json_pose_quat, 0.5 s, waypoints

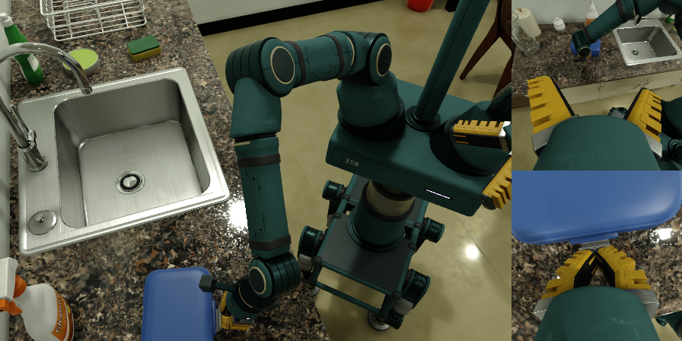R 653 -211 59, 22 -36 -91, -85 -52 0, 0. L 405 67 409, 43 -72 -54, -88 -47 -6, 87. Camera 891 -36 915, -54 -27 -80, -45 89 0
{"right": {"position": [0.653, -0.211, 0.059], "rotation": [0.107, 0.851, -0.479, 0.188], "gripper": 0.000}, "left": {"position": [0.405, 0.067, 0.409], "rotation": [0.223, 0.746, -0.462, 0.425], "gripper": 0.087}}

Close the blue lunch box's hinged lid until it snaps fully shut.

{"right": {"position": [0.657, -0.216, 0.080]}}
